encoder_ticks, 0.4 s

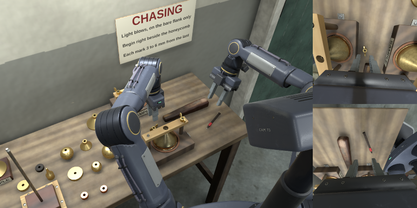R joints -6 37 20 65 -9 90 -91, 504 -65 114, -18 31 -93, -89 -46 2, 40. L joints 2 26 19 81 -24 85 -47, 478 190 83, -9 -4 -100, 92 38 -10, 25. Torso joints 280. Base. Camera -223 281 869, 69 -10 -72, -14 -99 1
1975,2469,2273,2789,1943,3070,1010,40,2073,2347,2266,2965,1773,3020,1518,25,280,0,0,2048

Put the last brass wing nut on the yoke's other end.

2047,2507,2299,2794,1927,3098,800,40,2073,2347,2266,2966,1773,3020,1518,25,280,0,0,2048
